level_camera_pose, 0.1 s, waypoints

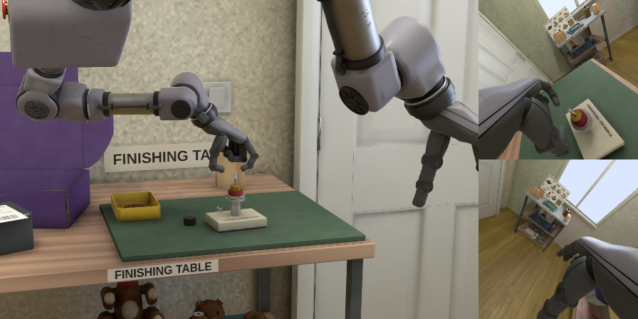R 299 253 997, 0 100 0, 96 0 28, 96, tips 15 -12 123, 26 105 124, 5 106 125, -16 106 122, -40 102 103. L -15 387 1738, 2 100 1, -93 2 -37, 23, tips 16 -20 109, 23 -72 110, 5 -43 73, -11 -40 65, -27 -38 58. Base. Camera 524, 0 20 98, 100 0 0
R575563499500600500596500528096t500500500i500500500m500500500r500500500l500500500 L496597685502600501407502463023t500500500i500500500m500500500r500500500l500500500 B500500500

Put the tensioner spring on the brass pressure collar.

L491612695501600500407501464021t500498500i500499500r500500501l500500501
